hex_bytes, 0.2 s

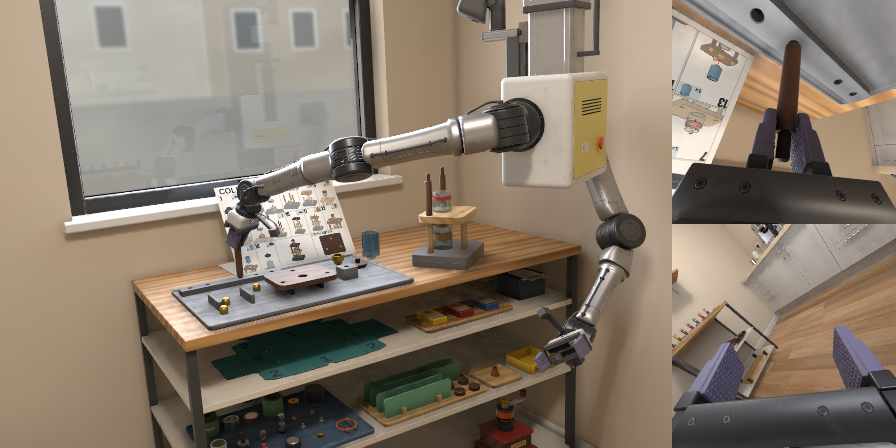R 498 662 1433, -56 -5 -82, -72 52 46, 94. L -319 410 1796, -43 86 27, -52 0 -85, 18. Base. Camera 1344, -1 21 98, 100 6 0

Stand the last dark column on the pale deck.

8008008008008008000007647D06E1800800800FEE800800800
